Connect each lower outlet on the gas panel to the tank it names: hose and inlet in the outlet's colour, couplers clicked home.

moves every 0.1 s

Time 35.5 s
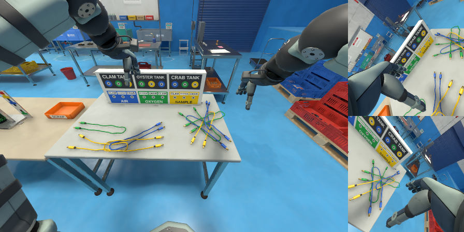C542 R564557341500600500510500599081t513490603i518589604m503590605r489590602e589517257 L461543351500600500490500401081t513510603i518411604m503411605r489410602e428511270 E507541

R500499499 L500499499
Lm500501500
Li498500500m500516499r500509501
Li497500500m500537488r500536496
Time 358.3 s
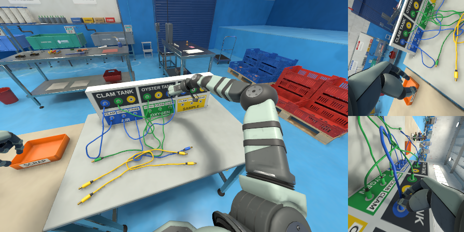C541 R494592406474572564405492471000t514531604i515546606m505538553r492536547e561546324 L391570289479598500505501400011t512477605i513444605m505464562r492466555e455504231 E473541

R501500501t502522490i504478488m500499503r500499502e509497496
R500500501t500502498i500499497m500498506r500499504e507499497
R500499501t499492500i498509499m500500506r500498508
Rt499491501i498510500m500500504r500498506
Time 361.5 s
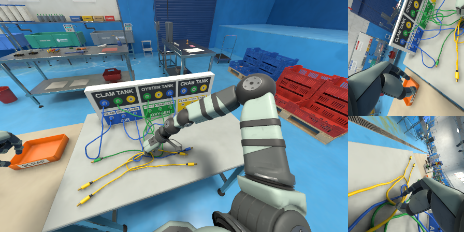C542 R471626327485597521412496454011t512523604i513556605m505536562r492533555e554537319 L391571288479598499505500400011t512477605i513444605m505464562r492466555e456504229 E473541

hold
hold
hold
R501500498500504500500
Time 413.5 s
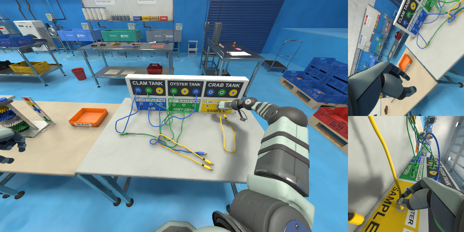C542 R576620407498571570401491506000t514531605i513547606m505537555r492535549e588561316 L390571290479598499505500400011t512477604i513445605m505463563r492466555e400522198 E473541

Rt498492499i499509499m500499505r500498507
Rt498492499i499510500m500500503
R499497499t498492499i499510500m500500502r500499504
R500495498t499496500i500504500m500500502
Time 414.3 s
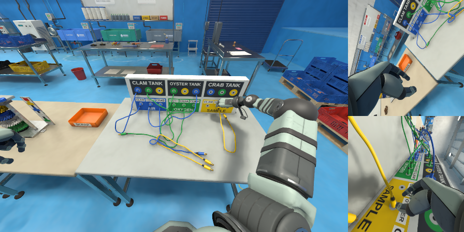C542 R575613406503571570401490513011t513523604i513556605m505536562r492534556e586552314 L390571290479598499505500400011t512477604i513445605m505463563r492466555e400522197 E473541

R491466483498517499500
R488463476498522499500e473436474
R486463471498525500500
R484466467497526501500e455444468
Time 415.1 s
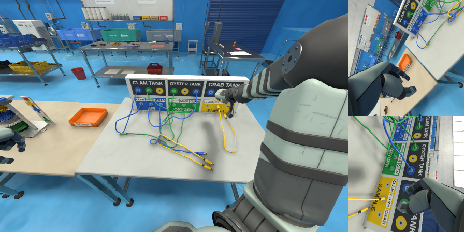C542 R564587380545576547434492575010t513523604i513556605m505536562r492534556e550508289 L390571290479598499505500400011t512477604i513445605m505463563r492466555e400522197 E473541

R480497462498525501500
R481508462498526501500
R481516462498527502500
R481523462498526502500e446513487
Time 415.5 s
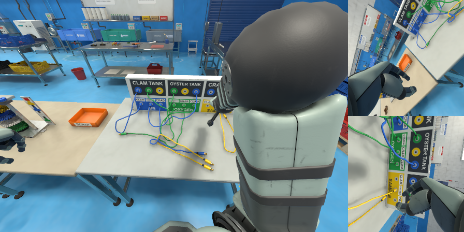C542 R556591363557578525467494594010t513523604i513556605m505536562r492534556e525507278 L390571290479598499505500400011t512477604i513445605m505463563r492466555e400522197 E473541

R482527462498526502500e461512490
R483528462499527502500e474511496
R484528462499528503500e482509502
R484528463500527503500e489509508
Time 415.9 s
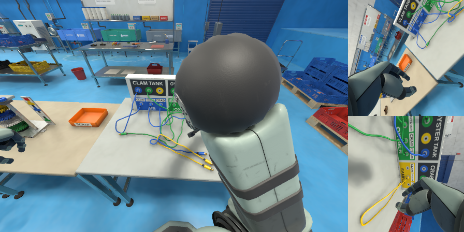C542 R548603346560580501505495600010t513523604i513556605m505536562r492534556e512512275 L390571290479598499505500400011t512477604i513445605m505463563r492466555e400523197 E473541

R483529463500527502500e494509515
R483529463500527502500e498510522
R484528465500526502500e501511529
R487528470500523502500e503514533
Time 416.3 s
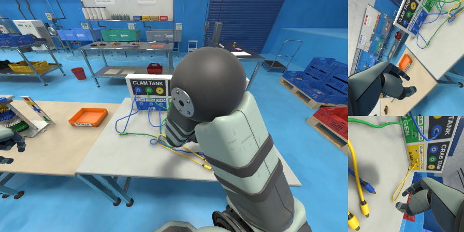C542 R541615331554582480541496591010t513523604i513556605m505536562r492534556e511516283 L390571290479598499505500400011t512477604i513445605m505463563r492466555e400522197 E473541

R490527477500519502500e500516529
R494523484500514502500e495516521
R496518490500509501500
R499512495500505501500
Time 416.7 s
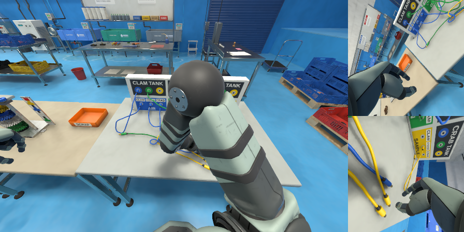C542 R538624324547583470557497582010t513523604i513556605m505536562r492534556e509522292 L390571290479598499505500400011t512477604i513445605m505463563r492466555e400522197 E473541

R501507498
R501503500
hold
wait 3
R502500500
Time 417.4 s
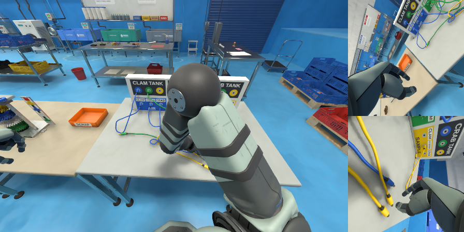C542 R538626324547583470558497581010t513523604i513556605m505536562r492534556e509523294 L390571290479598499505500400011t512477604i513445605m505463563r492466555e400523197 E473541

R503500500
R503501500
hold
R501500500
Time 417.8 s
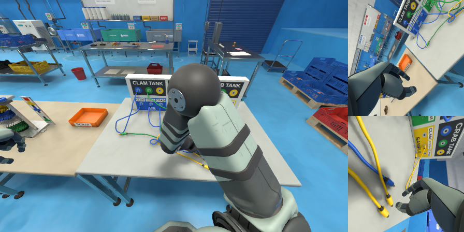C542 R538626324547583470558497581010t513523604i513556605m505536562r492534556e509523294 L390571290479598499505500400011t512477604i513445605m505463563r492466555e400523197 E473541

hold
R500501500
R500505500501499500500
R499511500501498501500
R498517500501497501500
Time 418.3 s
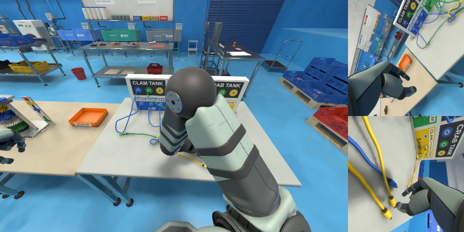C542 R537629325547584471557497582010t513523604i513556605m505536562r492534556e508525295 L390571290479598499505500400011t512477604i513445605m505463563r492466555e400523197 E473541

R498519501
R500517500500499501500e498515514
R501513500e503511514
R501508499e504508511
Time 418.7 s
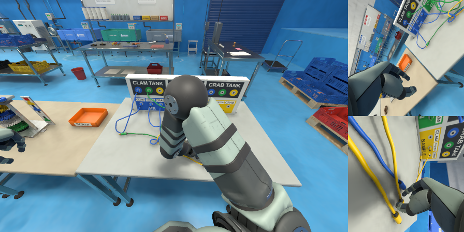C542 R537636325547584472556497583010t513523604i513556605m505536562r492534556e506530300 L390571290479598499505500400011t512477604i513445605m505463563r492466555e400522197 E473541

R501504499e503505507
Re502502504
hold
hold
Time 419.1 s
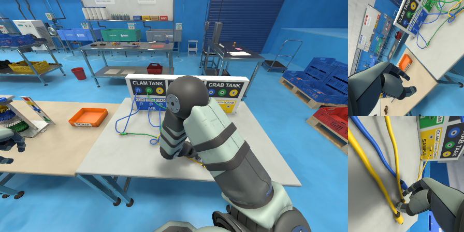C542 R537636325547584472555497583010t513523604i513556605m505536562r492534556e507532302 L390571290479598499505500400011t512477604i513445605m505463563r492466555e400523197 E473541

R501500500
hold
R501502500
R501503499
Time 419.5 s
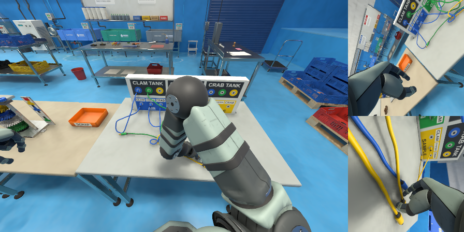C542 R537637325547584472555497583010t512523604i513555605m505536562r492534556e507532303 L390571290479598499505500400011t512477604i513445605m505463563r492466555e400523197 E473541

R501500500
hold
hold
hold
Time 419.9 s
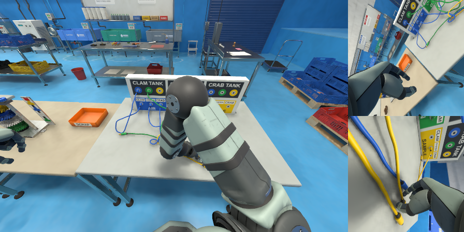C542 R537637325547584472555497583010t512523604i513555605m505536562r492534556e507532302 L390571290479598499505500400011t512477604i513445605m505463563r492466555e400523197 E473541

Rt501499501
hold
R501500499
hold
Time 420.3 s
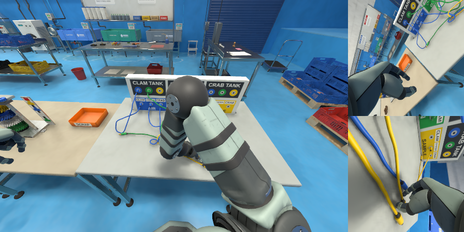C542 R537636325547584472555497583010t512524605i513555605m505536562r492534556e507532302 L390571290479598499505500400011t512477604i513445605m505463563r492466555e400523197 E473541

Rt501501500i500499500
R502500499t501505500i500496500
Ri500495500
Rt500506500i500495500
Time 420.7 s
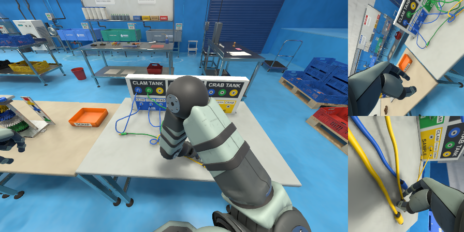C542 R537636325547584472555497583004t512527605i513552605m505536562r492534556e507532302 L390571290479598499505500400011t512477604i513445605m505463563r492466555e400523197 E473541

Rt500506500i500495500
Rt500505500i500495500
Rt501506500i501495500
Rt501505499i501495499
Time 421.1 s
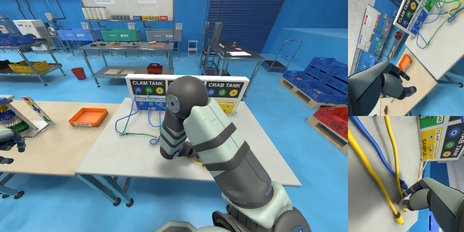C542 R537636325547584472555497583000t512531606i513549606m505536562r492534556e507532302 L390571290479598499505500400011t512477604i513445605m505463563r492466555e400523197 E473541

Rt502514495i503486495m500500498r500500498
Rt503523491i504478491m500500497
Rt503525489i504476489r500500497
Rt502522491i503478490m500500497
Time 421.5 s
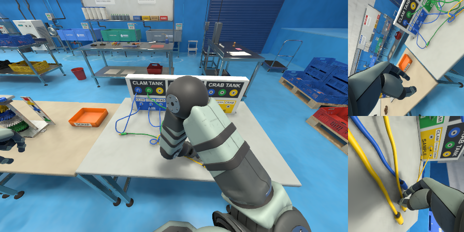C542 R537636325547584472555497583000t512533605i513547606m505536559r492534553e507532302 L390571290479598499505500400011t512477604i513445605m505463563r492466555e400523197 E473541

Rt502516494i503485494m500500497r500500498
Rt502512496i502488496r500500498
Rt501514495i501486495m500500497r500500498
Rt502517494i501484493r500500498
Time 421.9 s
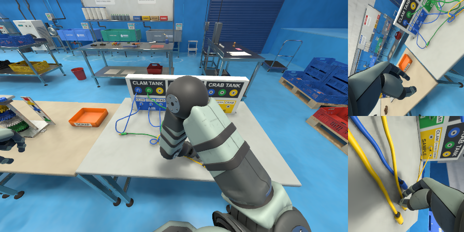C542 R537636325547584472555497583000t511533605i513547606m505536556r492534551e507532302 L390571290479598499505500400011t512477604i513445605m505463563r492466555e400523197 E473541

Rt502514495i502486495m500500497r500500498
Rt502512496i502488496r500500498
Rt502508497i501492497m500500501r500501500
Rt501499499i499500499m500500505r500500504
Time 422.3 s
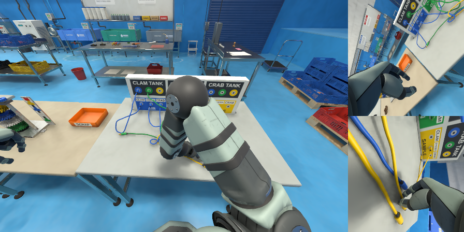C542 R537636325547584472555497583000t511532605i514547606m505536555r492534549e507532302 L390571290479598499505500400011t512477604i513445605m505463563r492466555e400523197 E473541

Rt501493499i498506499m500499506r500500506
Rt501492499i498507499m500500505
Rt501492500i499507499m500500502r500500503
Rt501496500i500504500m500500502
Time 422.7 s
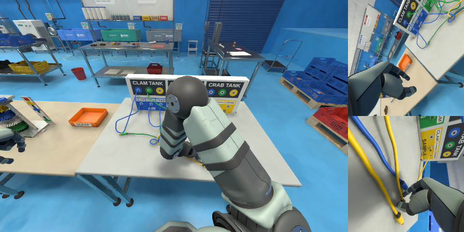C542 R537636325547584472555497583008t512524604i513554605m506536560r492534555e507532302 L390571290479598499505500400011t512477604i513445605m505463563r492466555e400523197 E473541

Ri500501500m500500502
hold
R501499499m500501501
R502499499t500500501
R502499499t500504500i500496500
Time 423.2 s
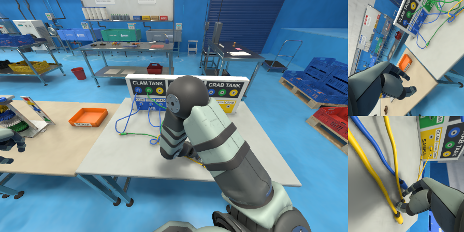C542 R537636325547584472555497583010t513524605i513555605m506537562r492534556e507532302 L390571290479598499505500400011t512477604i513445605m505463563r492466555e400523197 E473541

hold
Rt500505500i500496500
Rt500504500i501496500
Rt500504500i501496500
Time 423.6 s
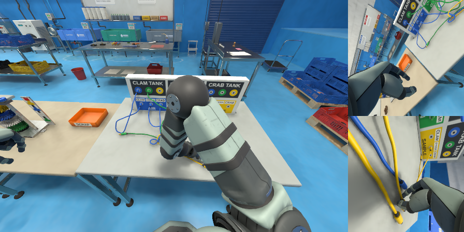C542 R537636325547584472555497583002t513529604i513550605m506537562r492534556e507532302 L390571290479598499505500400011t512477604i513445605m505463563r492466555e400523197 E473541

Rt500504500i501496500
Ri500497500
Rt500506498i500494498m500500499r500500499
Rt501515495i502485495m500500497r500500497
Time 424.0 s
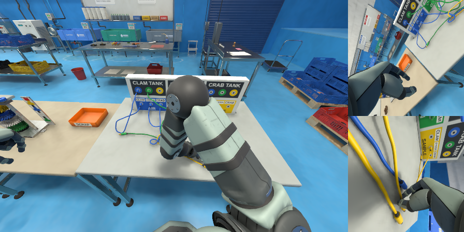C542 R537636325547584472555497583000t513531605i513548605m506537562r492534555e507532302 L390571290479598499505500400011t512477604i513445605m505463563r492466555e400523197 E473541

Rt502520492i504480491
Rt502520492m500500497
Rt502521491i504481491m500500497r500500498
Ri504480491r500500498
Rm500500497r500500498
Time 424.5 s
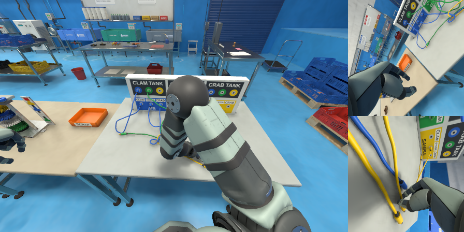C542 R537636325547584472555497583000t513531604i514547605m506537557r492534551e507532302 L390571290479598499505500400011t512477604i513445605m505463563r492466555e400523197 E473541

Rt502522490i504479489r500500498
R501497499t502523490i504478489m500500497r500500498
R501494499500499499500r500500498
R502487500500496499500
R502479502500493500500m500501498r500501498
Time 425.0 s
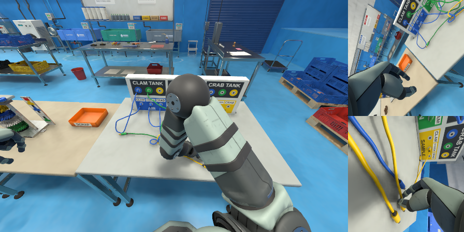C542 R537633325548583473553496585000t514532604i514547605m506537554r492534549e508529300 L390571290479598499505500400011t512477604i513445605m505463563r492466555e400523197 E473541

R503471507500489500500
R505466513500485499500
R507464521501480499500
R509463528501476499500r499501500
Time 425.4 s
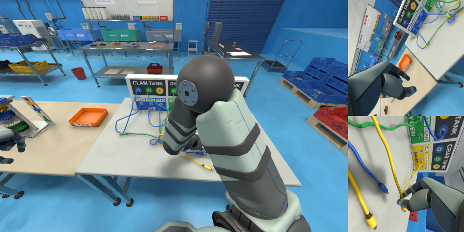C542 R539620331553583485534495594000t514532604i514547605m506538553r492535547e514518292 L390571290479598499505500400011t512477604i513445605m505463563r492466555e400523197 E473541

R512464533500475499500
R513466536500475499500
R513466538500474499500
R513466537501475499500
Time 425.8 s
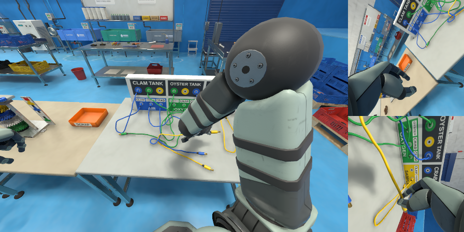C542 R543605347557582506497495600000t514532604i514547605m506538553r491536547e532509286 L390571290479598499505500400011t512477604i513445605m505463563r492466555e400523197 E473541

R512471532501478500500
R510477527501482500500
R509481523500484499500e523496490
R509481526500483499500e492494483
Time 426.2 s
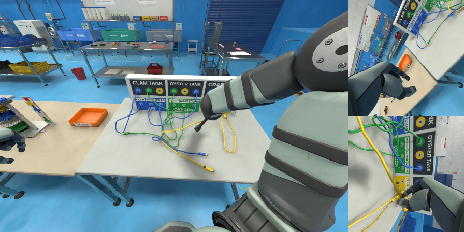C542 R547595360553582522470494595000t514532604i514547605m506538553r491536547e549505282 L390571290479598499505500400011t512477604i513445605m505463563r492466555e400523197 E473541

R510477530501480499500e484495486
R511475535502478499500e502499498
R513478540502476500500e517504513
R516486542501476501500e518510525
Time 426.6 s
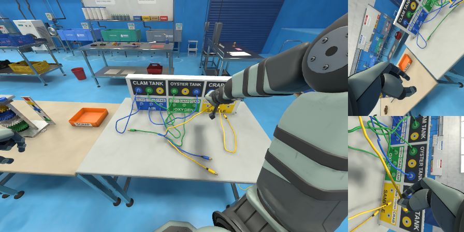C542 R551585376545581538442493581000t514532604i514547605m506538553r491536547e549505281 L390571290479598499505500400011t512477604i513445605m505463563r492466555e401523197 E473541

R517495543501475500500e516516534
R514505539501475499500e524523539
R512516533501475500500e533528539
R511525526501476501500e537534538
